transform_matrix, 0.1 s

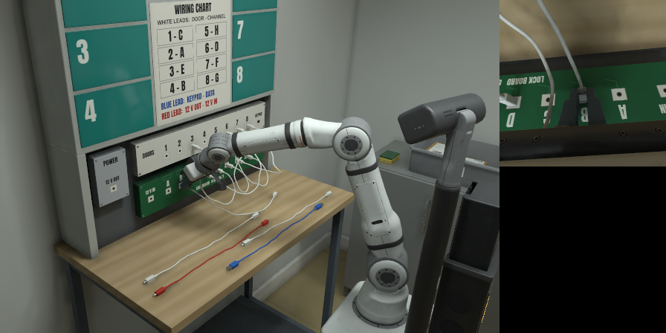R 681 170 118, 67 -5 -75, 7 100 0, 11. Base. Camera -236 1134 774, 52 -75 -41, -81 -58 2
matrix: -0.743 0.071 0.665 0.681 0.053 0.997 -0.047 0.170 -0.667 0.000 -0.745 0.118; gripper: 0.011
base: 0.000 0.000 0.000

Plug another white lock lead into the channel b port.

matrix: -0.733 0.070 0.677 0.684 0.050 0.998 -0.048 0.170 -0.678 -0.001 -0.735 0.118; gripper: 0.025
